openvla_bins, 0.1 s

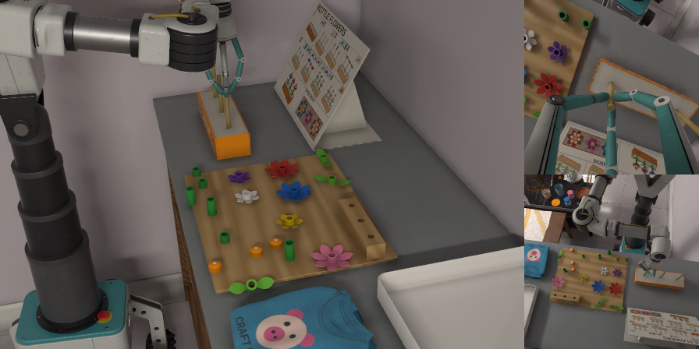R -92 -212 1795, 5 86 52, -12 -51 85, 7, tips 0 -11 198, 8 5 198, -9 5 198. Base. Camera 1709, -5 -86 -52

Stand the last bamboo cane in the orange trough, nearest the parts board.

128 130 129 128 128 128 0 128 128 128 128 128 128 128 128 128 128 128 128
